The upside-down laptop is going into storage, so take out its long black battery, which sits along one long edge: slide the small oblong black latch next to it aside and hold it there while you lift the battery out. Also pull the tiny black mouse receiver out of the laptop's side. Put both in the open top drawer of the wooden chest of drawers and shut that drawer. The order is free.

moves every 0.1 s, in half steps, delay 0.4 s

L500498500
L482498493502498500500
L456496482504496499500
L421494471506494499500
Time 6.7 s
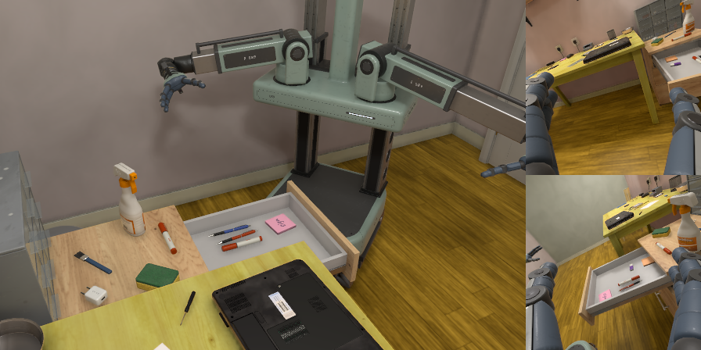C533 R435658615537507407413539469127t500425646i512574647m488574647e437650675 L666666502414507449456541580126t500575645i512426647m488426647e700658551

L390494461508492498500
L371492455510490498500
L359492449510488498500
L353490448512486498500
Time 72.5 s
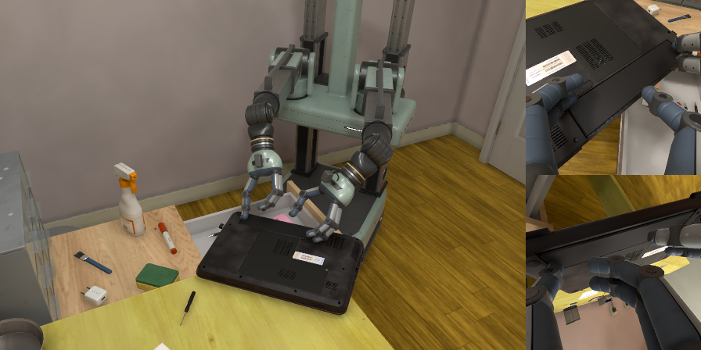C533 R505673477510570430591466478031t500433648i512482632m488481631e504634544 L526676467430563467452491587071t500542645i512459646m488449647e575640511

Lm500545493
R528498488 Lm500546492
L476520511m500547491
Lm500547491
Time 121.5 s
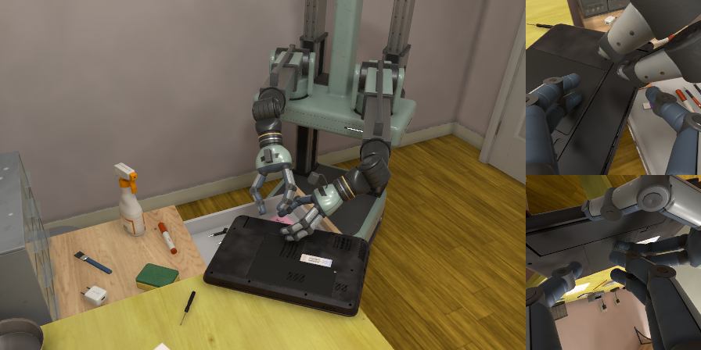C533 R511667472512568428593467484031t500456645i512504646m488503646e508629541 L515678469416553488492511599074t500546645i512456646m488455647e572646501

R496498503t500505500 L504494501t500495500i500504500m500504500
R495498503500498498500t500505500 L510486498t500481498i500514499m500514499
R491500506t500505500 L520480496504496499500t500492500i500506500m500506500
R487500509499498496500t500505500 L529474492506490499500t500481497i500515498m500516498
R485500509t500505500 L539474490512482498500t500508501i500495501m500496500
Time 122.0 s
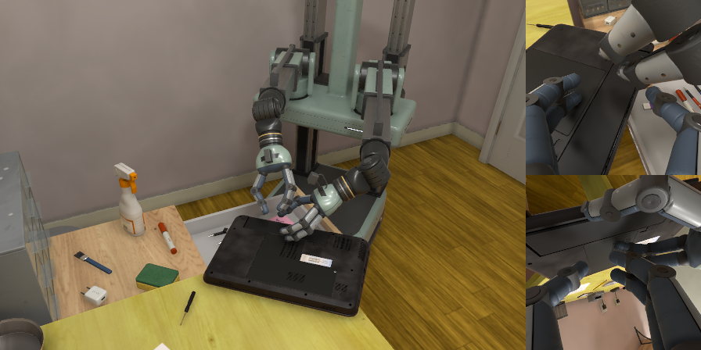C533 R511667472512568428593467484024t500463645i512504646m488503646e508629541 L515678469416553487492511599074t500546645i512456646m488455647e572646501

R485500509499500496500t500505500 L546476487516474497500
R485500509t500505500 L550480486520466496500m500491501
R485500509499498496500t500505500 L550482486522462498500i500495500
R485500509t500505500 L550482486524462497500
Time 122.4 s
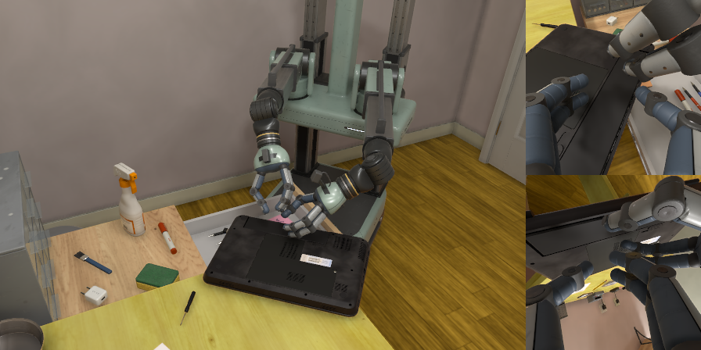C533 R510667473513568428593466485018t500469645i512504647m488503646e506629541 L517676468416553487490509599051t500533644i512466646m488464646e574644501

R485500507t500505500 L550482484524462497500
R491500506498500498500t500505500 L546486485522466496500
Rt500505500 L538490488518470496500
Rt500505500 L527494493512478498500
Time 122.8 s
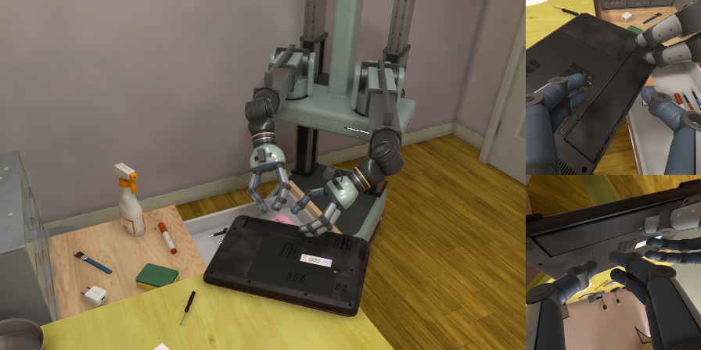C533 R508667474515567428592464485012t500475645i512504647m488503646e503630542 L525673466420556478474500597064t500541645i512460647m488460647e579640504

Rt500505500
Rt500505500 L506500499
Rt500505500
Rt500505500
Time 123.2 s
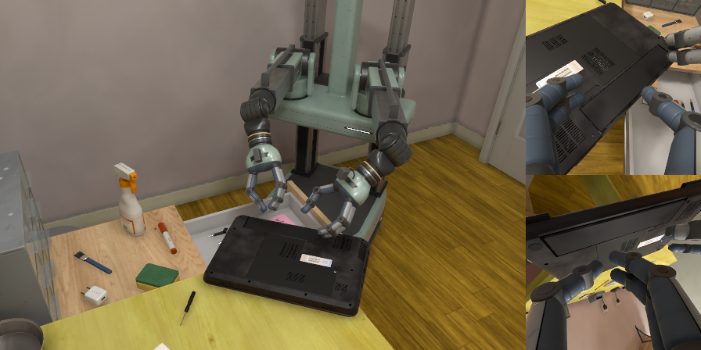C533 R506668475516567427592463486006t500480645i512504647m488503646e501631544 L533671463426561471455489589065t500542645i512459647m488459647e582636506

Rt500505500
Rt500505500
Rt500505500
Rt500495500i500510500m500510500
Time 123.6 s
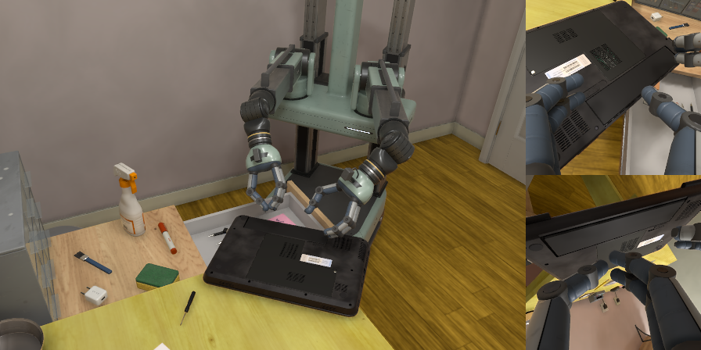C533 R506668475516566427592463486000t500486645i512504647m488503646e501631544 L535671463428562468450486586065t500542645i512459647m488459647e583635506

Rt500484500i500517500m500522500
Rt500470500i500530500m500528500
Rt500465500i500535500m500532501
Rt500465501i500543500m500538501
